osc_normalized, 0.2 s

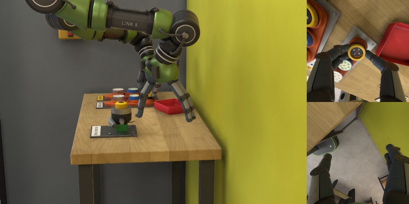R 617 -34 138, 6 1 -100, 98 -20 5, 126, tips 0 -75 146, 12 74 147, -12 74 147. L 412 594 49, -1 4 -100, 78 -63 -4, 31, tips 0 23 144, 12 -25 146, -12 -25 146. Base. Camera 911 -1303 481, -24 94 -23, 97 25 -1

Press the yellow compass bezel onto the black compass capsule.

[0.000, 0.000, 0.000, 0.000, 0.000, 0.000, -1.00, 0.000, 0.000, 0.000, 0.000, 0.000, 0.000, 0.000, 0.000, 0.000, 0.000, 0.000, 0.036, 0.000, 0.000, 0.000, 0.74, 0.000, 0.000, 0.000, 0.000, 0.000, 0.000, 0.000, 0.000, 0.000, 0.000, 0.000, 0.000]
